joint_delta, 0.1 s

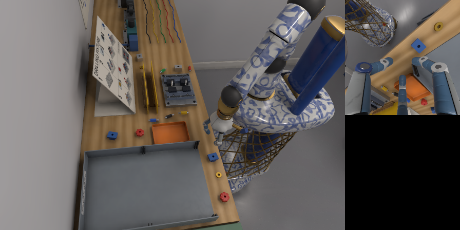R joints -59 20 -22 130 12 33 9, 323 213 93, -1 -2 -100, 95 33 -1, 48, tips 0 -32 147, 28 16 147, -27 16 147. Torso joints 591. Base. Camera 650 692 910, -16 -59 -79, -98 17 7

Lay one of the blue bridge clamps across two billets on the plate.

R474547515464541488576501i500500500m500499500
